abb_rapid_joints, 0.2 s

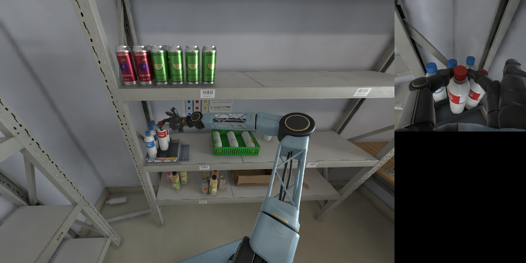R joints 53 63 84 106 -9 6 32, 844 207 1185, 55 79 -27, 82 -57 0, 21, tips 0 -24 174, 30 106 171, 0 21 177, -30 95 176. Torso joints 480. Base. Head -15 34. Camera 26 179 1650, 80 -22 -56, -27 -96 0
MoveAbsJ [52.8,63.3,84.2,106.3,-9.3,6.5,32.3], vmax, fine, tool0;
g_MoveTo 21.5;
Set_thumb [0.0,-23.6,174.5];
Set_index [30.3,106.2,171.5];
Set_middle [0.0,21.1,176.9];
Set_ring [-30.3,94.8,176.0];
Set_torso [480.0];
Set_base [0.0,0.0,0.0];
Set_head [-15.5,34.1];

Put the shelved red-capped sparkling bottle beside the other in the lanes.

MoveAbsJ [52.5,65.4,83.8,106.1,-10.2,6.9,30.8], vmax, fine, tool0;
g_MoveTo 6.5;
Set_thumb [0.0,4.3,162.0];
Set_index [30.3,108.1,170.5];
Set_middle [0.0,-21.8,154.0];
Set_ring [-30.3,95.4,175.8];
